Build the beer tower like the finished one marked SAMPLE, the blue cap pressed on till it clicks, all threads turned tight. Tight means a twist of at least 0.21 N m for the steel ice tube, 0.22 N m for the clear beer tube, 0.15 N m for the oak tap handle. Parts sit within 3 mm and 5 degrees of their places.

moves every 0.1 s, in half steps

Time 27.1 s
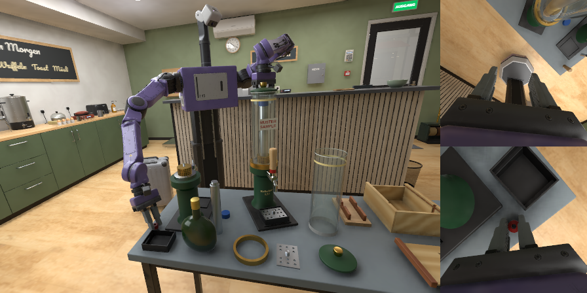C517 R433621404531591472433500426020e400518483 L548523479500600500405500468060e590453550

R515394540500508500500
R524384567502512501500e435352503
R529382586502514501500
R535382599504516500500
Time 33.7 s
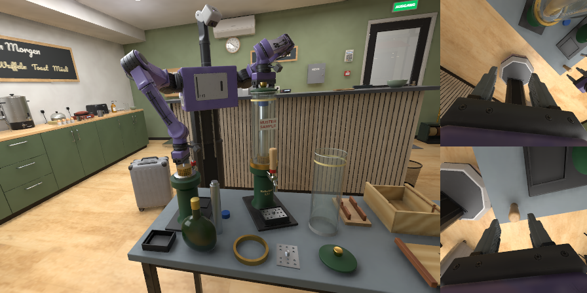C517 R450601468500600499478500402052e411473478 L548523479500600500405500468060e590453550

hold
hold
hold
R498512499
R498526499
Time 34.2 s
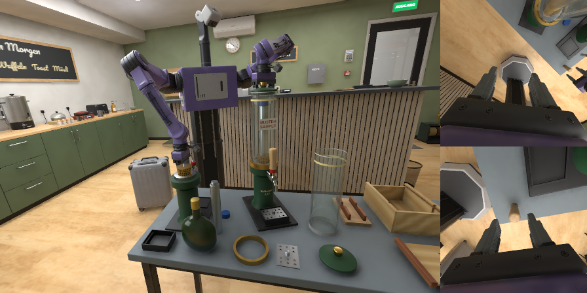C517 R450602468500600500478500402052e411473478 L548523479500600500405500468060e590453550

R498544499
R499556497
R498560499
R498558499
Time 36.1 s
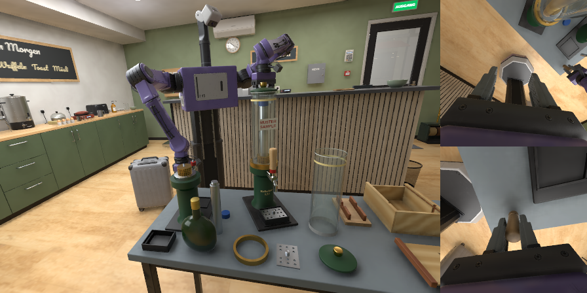C517 R450617468500600500478500402025e415486475 L548523479500600500405500468060e590453550

R501454498500496500500
R507422488500478500500
R515402478500454500500
R524386464501430498500
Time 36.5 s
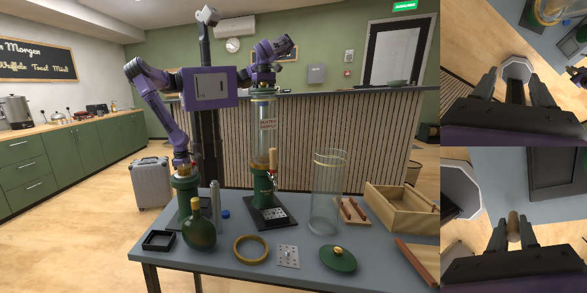C517 R450608466500600499487500401025e413478476 L548523479500600500405500468060e590453550

R528378455501412498500
R531376448501400498500
R533374446501392498500
R534374445501388498500
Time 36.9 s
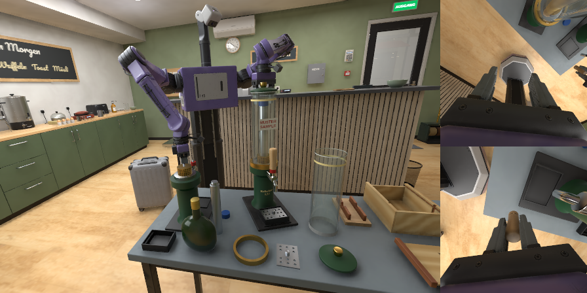C517 R455589459501600500535500406025e407467480 L548523479500600500405500468060e590453550

R532372444501386498500e480454524
R530374443500384500500
R531376441500382500500
R533390436500382500500
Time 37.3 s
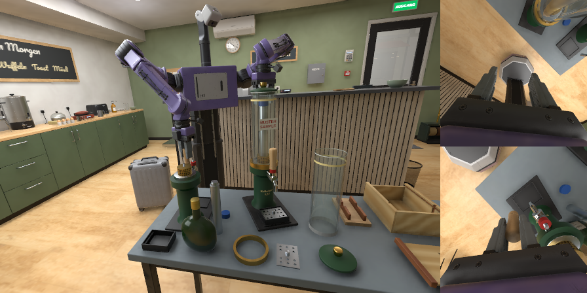C517 R459572451501600501577500437025e404461484 L548523479500600500405500468060e590453550

R537408431500386500500
R539434427498398499500
R539460431498412499500
R531490448497436501500
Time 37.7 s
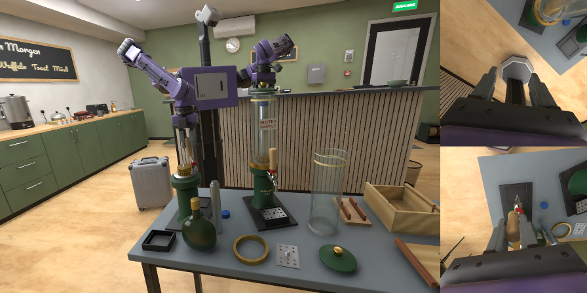C517 R465557440500600501600500495025e407460483 L548523479500600500405500468060e590453550

R522512466497460501500
R511518483498480499500
hold
R501506498498496499500
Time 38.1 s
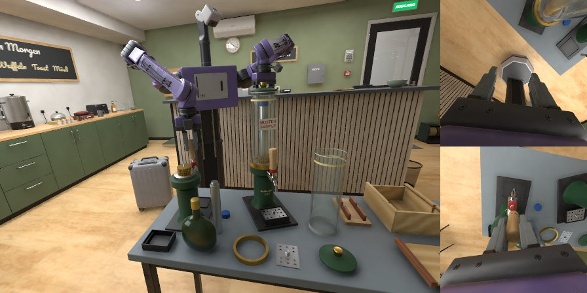C517 R468559435500600501599500513025e411463481 L548523479500600500405500468060e590453550

hold
hold
hold
R499502508
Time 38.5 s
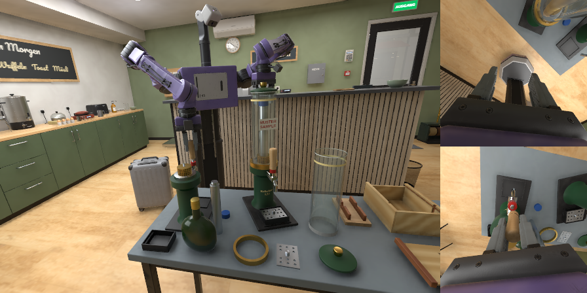C517 R468559435500600500599500514025e411463481 L548523479500600500405500468060e590453550

R498506516
R497508520
R497510518
R499508515
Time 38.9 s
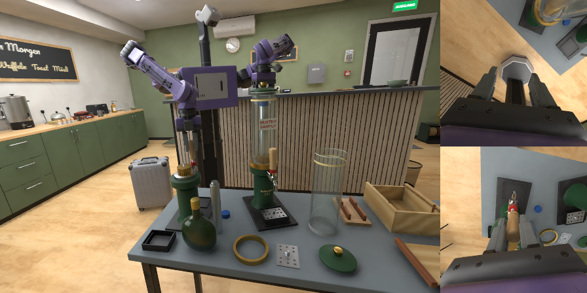C517 R468560438500600500599500514025e410463482 L548523479500600500405500468060e590453550

R499508508
R499508504
R499508502
R499512502e507502498
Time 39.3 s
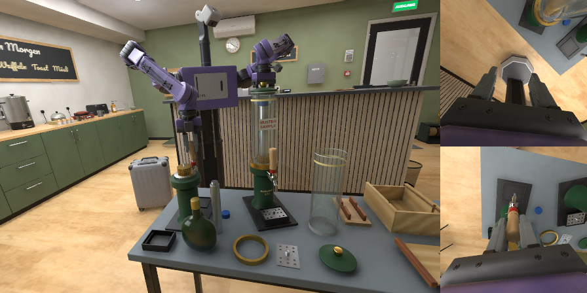C517 R468561439500600500599500514025e410463481 L548523479500600500405500468060e590453550

R500516500e507504498
R500514500e507502498
hold
hold
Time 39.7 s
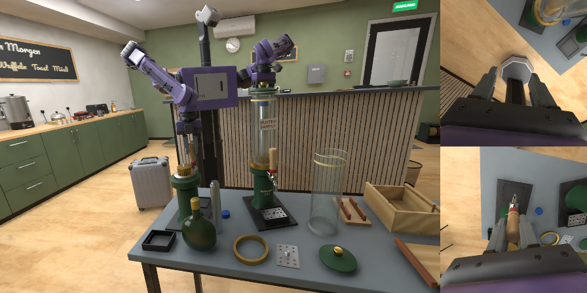C517 R467563439500600500599500514025e411463481 L548523479500600500405500468060e590453550

hold
R500504500500530500500
R500504500500562500500
R500504500500604500500
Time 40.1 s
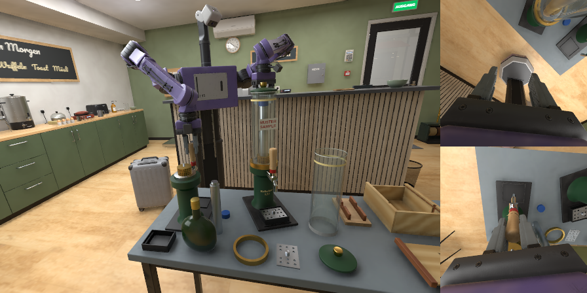C517 R467563439500600500600500497025e411463481 L548523479500600500405500468060e590453550

R501504498500632500500e512490502
R501504498502652501500
R501504498502662501500
R501504498502666501500e518486505
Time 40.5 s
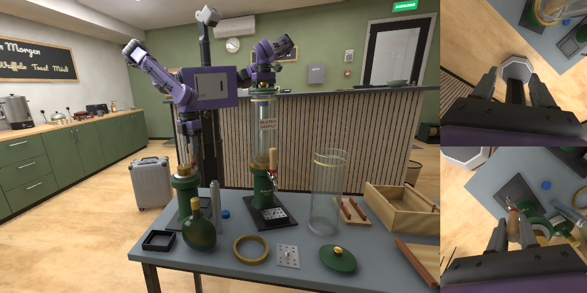C517 R468563439500600500569500427025e413462482 L548523479500600500405500468060e590453550

R501504498502666501500
R501504498502666501500
R501504498502666501500e526482506
R501504498502668501500
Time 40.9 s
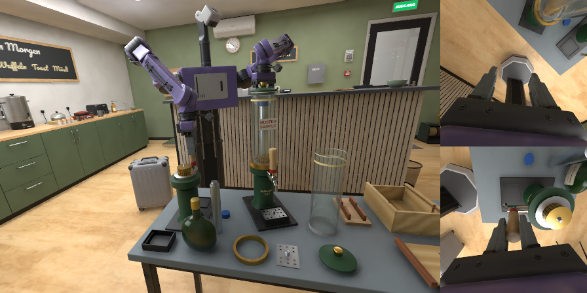C517 R468563438500600500488500401025e415459482 L548523479500600500405500468060e590453550

R501504498502668501500
R501504498502668501500e533480508
R501504498502666501500
R501504498502666501500
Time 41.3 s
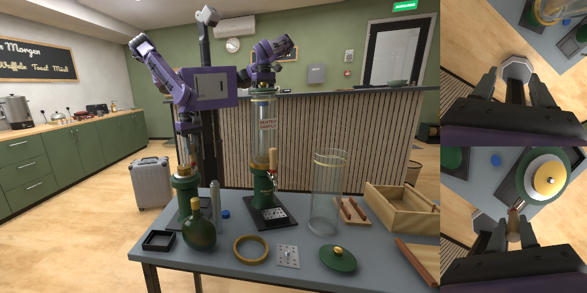C517 R468563438501600500416500446025e420456484 L548523479500600500405500468060e590453550

R501504498502666501500
R501504498502668501500e543480512
R501504498502668501500
R501504498501668503500
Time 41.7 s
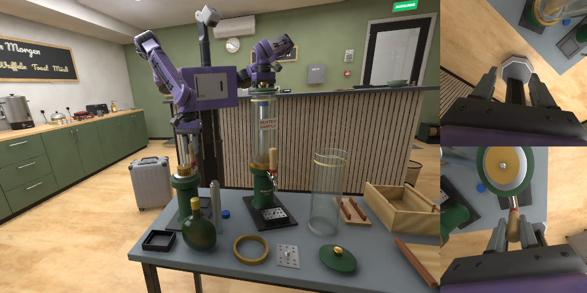C517 R467563438501600500405501530025e425453485 L548523479500600500405500468060e590453550

R501502498501666503500
R501502498501666503500e526492506
R501502498502666501500e512498502
R501502498502666501500e506500500
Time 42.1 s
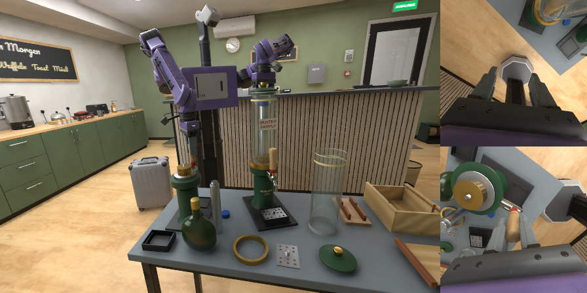C517 R467563438500600499462500593025e430451487 L548523479500600500405500468060e590453550

R501502498502664501500e506502500
R501502498502644501500
R501502498502618501500
R501502496502578501500
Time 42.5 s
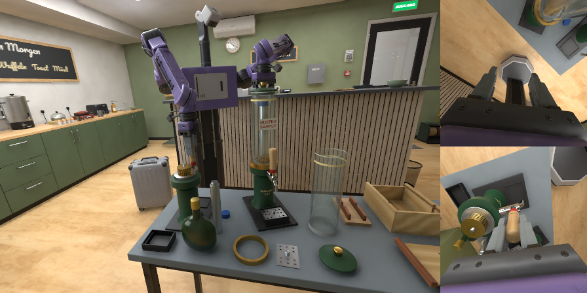C517 R467563439500600500535501594025e432451488 L548523479500600500405500468060e590453550

hold
hold
hold
hold
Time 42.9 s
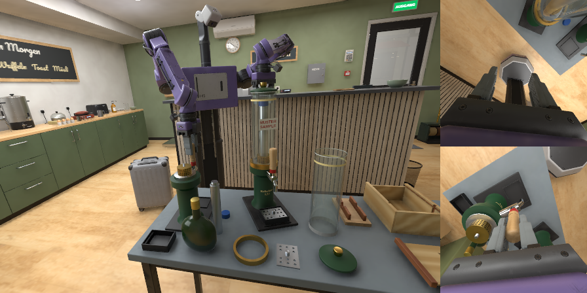C517 R467563439499600500546500589025e433450488 L548523480500600500405500468060e590453550

hold
R501502496501500498511
hold
hold
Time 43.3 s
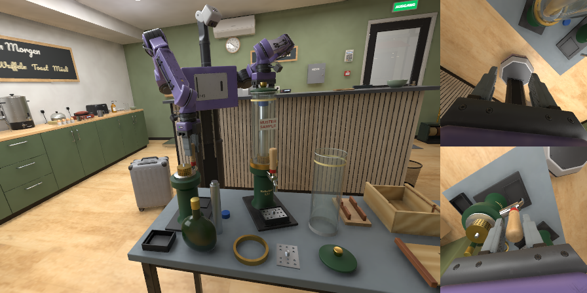C517 R468564438500600500546500589036e433451488 L548523479500600500405500468060e590453550

hold
R499500502500496500500
R500500504500472500500
R500500504500442500500
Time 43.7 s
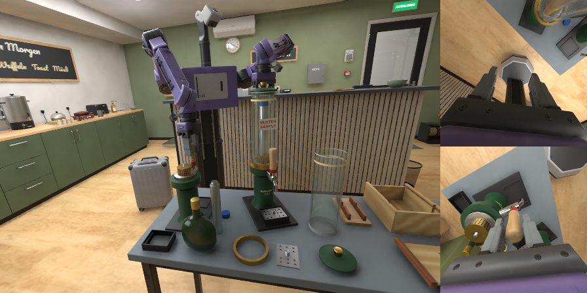C517 R468564438500600500540500592036e432451487 L548523479500600500405500468060e590453550

R499500502500402500500
R499500502500374500500
R498500499498354499500
R500500500498346499500e462518488
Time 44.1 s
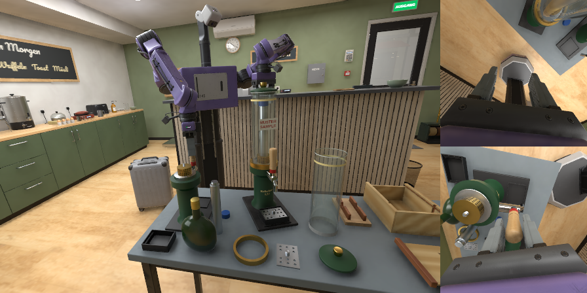C517 R467564439500600500477500597036e427453486 L548523479500600500405500468060e590453550

R500500500498342499500
R500500500500340500500
R500500500500340500500
R500500500500340500500e469518490
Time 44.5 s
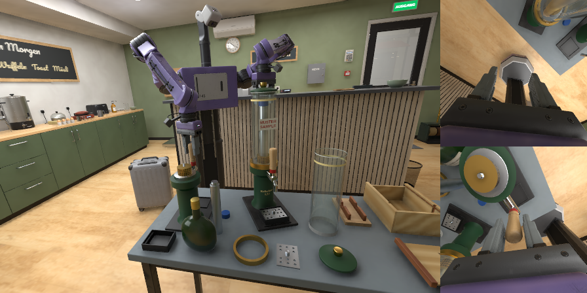C517 R468564439500600500412500547036e421456484 L548523479500600500405499468060e590453550

R500500500498342499500
R500498500498342499500
R499500502498342499500
R500500500500340500500e476516495
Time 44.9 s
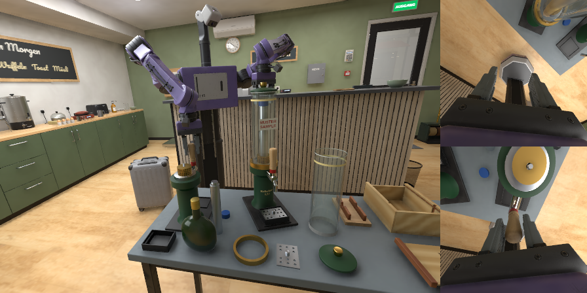C517 R467564439500600500406500465036e416459483 L548523479500600500405500468060e590453550

R500500500500340500500
R500500500500340500500
R500500500501340498500
R500500500501340498500e484514496
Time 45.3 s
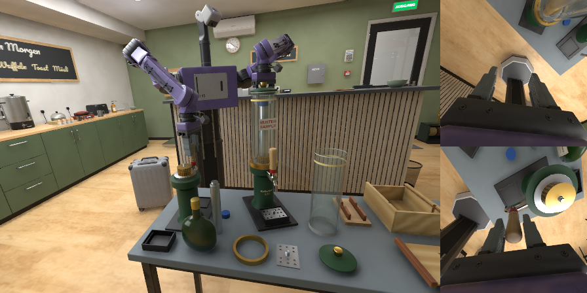C517 R467564439500600500464500407036e413461482 L548523479500600500405500468060e590453550

R500500500501340498500
R500500500498340499500
R500500500498342499500
R500500500498342499500
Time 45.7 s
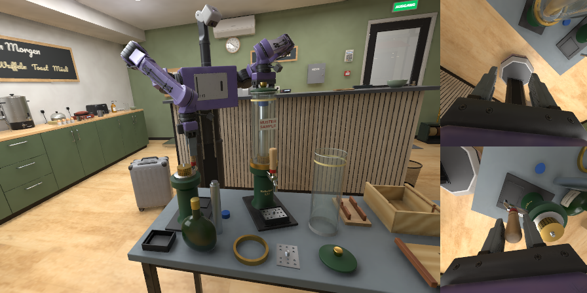C517 R467564438500600500546500411036e411464481 L548523479500600500405500468060e590453550

R500500500500340500500e490510498
R499500502500344500500
R499500502500362500500
R500500500500388500500
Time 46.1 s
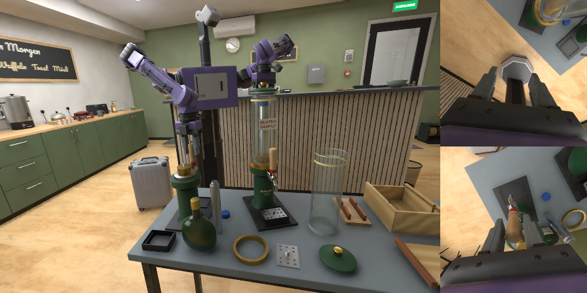C517 R467564439500600500596500471036e409465481 L548523479500600500405500468060e590453550

R502500501500424500500
R500500500500454500464
hold
hold
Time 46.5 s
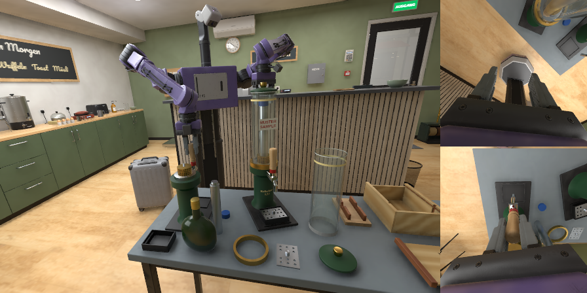C517 R467564439500600500600500498025e409466481 L548523479500600500405500468060e590453550

hold
R500500500500504500500
R500500500500528500500
R500500500500560500500e506492502
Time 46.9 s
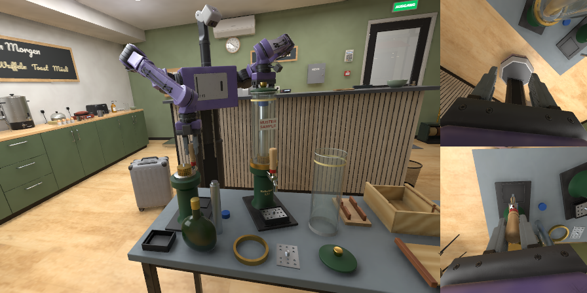C517 R467564439500600500600500492025e409466481 L548523479500600500405500468060e590453550

R500500500500598500500
R500500500500628500500
R500500500500648500500
R500500500502656501500e512488502
